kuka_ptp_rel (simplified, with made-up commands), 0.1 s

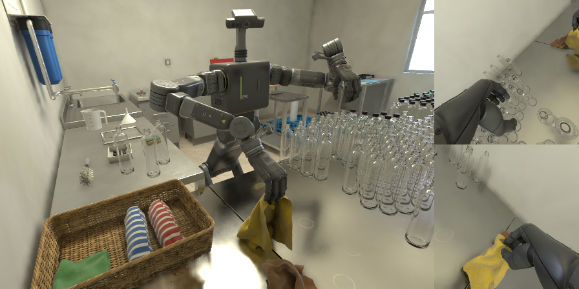R joints 93 62 -109 94 65 -40 40, 552 -347 191, 5 1 -100, 99 10 5, 0, tips 18 47 121, 22 60 126, 4 52 123, -12 50 122, -27 53 109. L joints 75 48 -45 120 68 -99 44, 437 183 393, 0 0 -100, -97 26 0, 46, tips 15 -16 124, 21 -78 125, 4 -78 125, -13 -78 122, -27 -80 110. Torso joints 363. Base. Camera 947 -806 604, -77 51 -38, 57 82 -4

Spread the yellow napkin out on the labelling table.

R: PTP_REL {A1 2.57, A2 0.33, A3 0.38, A4 1.64, A5 1.28, A6 -2.77, A7 0.22}
L: PTP_REL {A1 0.22, A2 -0.01, A3 -0.05, A4 -0.07, A5 0.13, A6 -0.06, A7 0.02}
L: GRIP(46.3)
SET_torso({t1 -1.0})
